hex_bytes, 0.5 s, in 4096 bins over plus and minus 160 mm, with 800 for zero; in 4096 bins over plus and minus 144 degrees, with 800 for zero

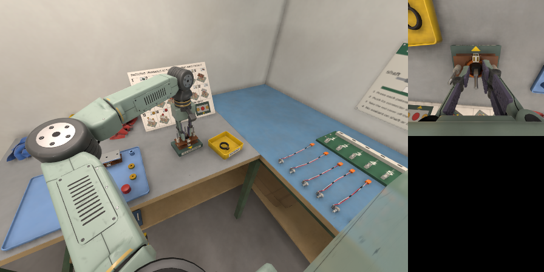R -82 439 527, -1 100 0, -84 0 -54, 26. Base. Camera 1319, 0 65 76, 100 0 0

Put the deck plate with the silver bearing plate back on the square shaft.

7F28294C5800800800C96800800800
